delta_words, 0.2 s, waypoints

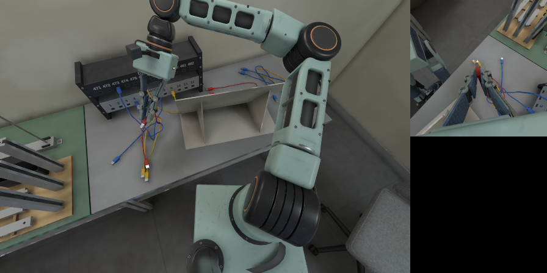R -175 405 302, -32 78 -54, -94 -17 30, 11. Base. Camera 1405, 0 87 49, 100 0 0

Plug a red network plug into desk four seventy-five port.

R right 3 up 42 away 6 tipaway 2 cw 11 tipleft 2 close 11
